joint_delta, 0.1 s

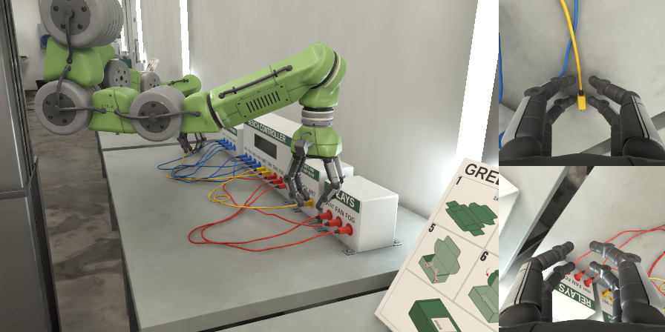R joints 24 -15 88 39 121 147 -36, 471 -368 146, 0 0 -100, -67 74 0, 22, tips 18 -19 147, 18 19 146, -18 20 147, -18 -19 147. L joints 47 27 37 27 36 -110 -55, 455 601 15, 0 0 -100, -72 69 0, 18, tips 18 17 147, 18 -17 146, -18 -17 147, -18 17 146. Torso joints 755. Base. Camera 68 -1069 454, 34 89 -29, 93 -36 0

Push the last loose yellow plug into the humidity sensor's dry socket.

R500499495504503496503499t500500500i500500500m500500500r500500500 L500501499495496508496492t500495500i500505500m500505500r500495500 T502 B500500500
